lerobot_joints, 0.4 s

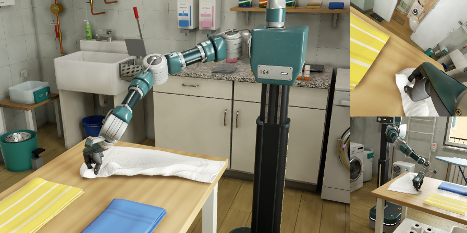R joints 73 49 -103 49 61 -77 116, 564 -545 877, -1 -1 -100, -24 -97 1, 0, tips 15 39 122, 17 54 123, 7 45 63, -10 43 56, -22 42 51. Torso joints 786. Camera 1655 241 1566, -87 -36 -34, -38 92 -1
{"j1.pos": 73.0, "j2.pos": 48.9, "j3.pos": -102.5, "j4.pos": 48.7, "j5.pos": 60.6, "j6.pos": -76.8, "j7.pos": 116.2, "grip.pos": 0, "thumb_x.pos": 14.6, "thumb_y.pos": 38.8, "thumb_z.pos": 122.1, "index_x.pos": 16.6, "index_y.pos": 54.4, "index_z.pos": 123.2, "middle_x.pos": 6.5, "middle_y.pos": 45.0, "middle_z.pos": 62.9, "ring_x.pos": -10.2, "ring_y.pos": 42.9, "ring_z.pos": 56.0, "little_x.pos": -21.8, "little_y.pos": 41.7, "little_z.pos": 51.0, "t1.pos": 785.8}

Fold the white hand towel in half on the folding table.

{"j1.pos": 74.5, "j2.pos": 51.1, "j3.pos": -102.4, "j4.pos": 53.8, "j5.pos": 59.9, "j6.pos": -79.2, "j7.pos": 117.8, "grip.pos": 0, "thumb_x.pos": 19.6, "thumb_y.pos": 70.2, "thumb_z.pos": 105.9, "index_x.pos": 22.5, "index_y.pos": 24.5, "index_z.pos": 106.1, "middle_x.pos": 6.5, "middle_y.pos": 45.1, "middle_z.pos": 63.1, "ring_x.pos": -10.6, "ring_y.pos": 42.4, "ring_z.pos": 55.7, "little_x.pos": -21.3, "little_y.pos": 41.4, "little_z.pos": 51.3, "t1.pos": 785.6}
